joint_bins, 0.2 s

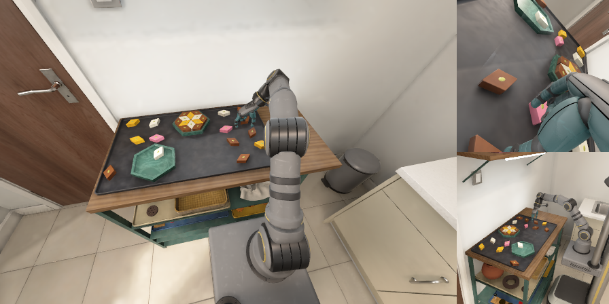R joints 6 35 -16 67 45 90 -108, 528 -26 65, 0 0 -100, 11 99 0, 37, tips 12 5 105, 12 74 105, 5 36 62. Torso joints 380. Base. Camera 15 144 527, 62 -12 -77, -19 -98 0

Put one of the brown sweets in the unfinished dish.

136 138 129 114 127 140 120 118 128 128 128 128 128 128 128 128 128 128 128 128 128
